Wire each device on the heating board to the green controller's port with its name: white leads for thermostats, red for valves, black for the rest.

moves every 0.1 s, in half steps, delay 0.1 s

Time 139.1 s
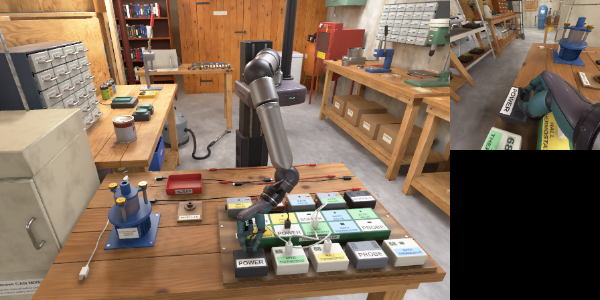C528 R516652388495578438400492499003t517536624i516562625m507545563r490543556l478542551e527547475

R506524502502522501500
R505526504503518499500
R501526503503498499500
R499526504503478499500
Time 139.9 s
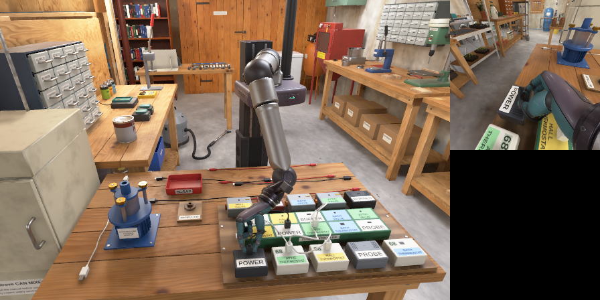C528 R516653388499579438401491490002t518536624i516562625m507545563r490543556l478542551e527547475

R504498501501518498500
R504494501501516498500
R503496503500510500500
hold
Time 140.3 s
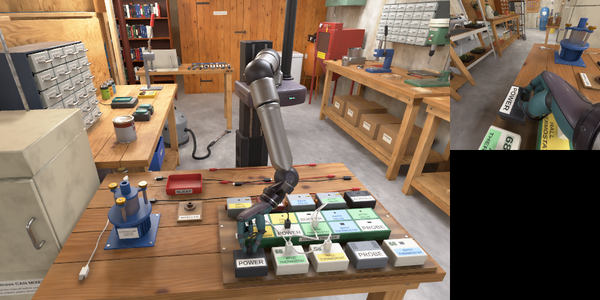C528 R516652388495579439400492497003t516536624i516562625m507545563r490543556l478542551e527547475

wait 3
Rt503526489i505473488m500500502r500499502l501500501
Rt500506497i501491496m500499504r500498507l501498505
Rt499492501i500504500m500497508r500498506l501498506
Rt499490501i500506500m499499509l501498507
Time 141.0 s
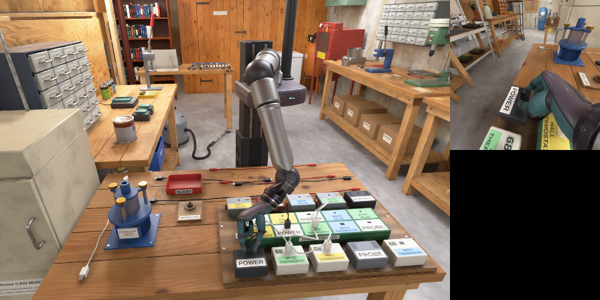C528 R516652388495579439400492498003t516536624i515562625m507545564r490542557l478542551e528547475

Rt499490501r500500502
Rt500494500r500500502
Rt500499500m500500502r500500502
Ri500499500r500500502l500500501
